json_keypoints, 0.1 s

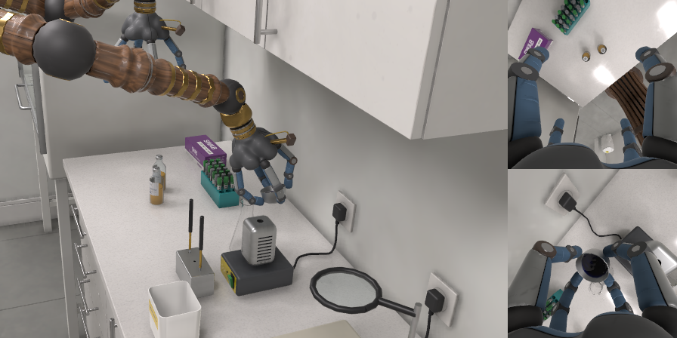R 904 -462 196, 44 -9 -89, -89 2 -45, 61, tips 0 -40 179, 41 0 179, 0 41 179, -40 0 178. L 692 -22 380, 0 0 -100, 0 -100 0, 195, tips 0 110 179, 110 0 179, 0 -110 179, -110 0 179. Camera 278 -1676 904, 38 82 -43, 92 -40 6
{"right": {"points": [850.4, -451.8, 303.0, 939.9, -462.9, 214.0, 867.3, -461.3, 177.8], "thumb": [0.0, -40.0, 178.7], "index": [40.5, 0.1, 178.6], "middle": [-0.2, 40.7, 178.8], "ring": [-40.2, -0.1, 178.3]}, "left": {"points": [692.1, -22.3, 500.0, 692.0, -129.7, 379.7, 691.8, 85.7, 380.2], "thumb": [0.0, 109.8, 178.8], "index": [109.9, 0.0, 178.8], "middle": [0.0, -109.9, 178.8], "ring": [-109.9, 0.0, 178.8]}}

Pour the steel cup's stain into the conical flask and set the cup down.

{"right": {"points": [858.9, -457.9, 297.4, 943.3, -470.1, 206.7, 884.1, -469.4, 175.9], "thumb": [0.0, -37.9, 177.8], "index": [35.5, 1.6, 176.8], "middle": [0.0, 35.4, 177.0], "ring": [-36.1, 0.0, 176.9]}, "left": {"points": [691.9, -22.3, 500.0, 691.8, -129.8, 379.9, 691.7, 85.6, 380.2]}}
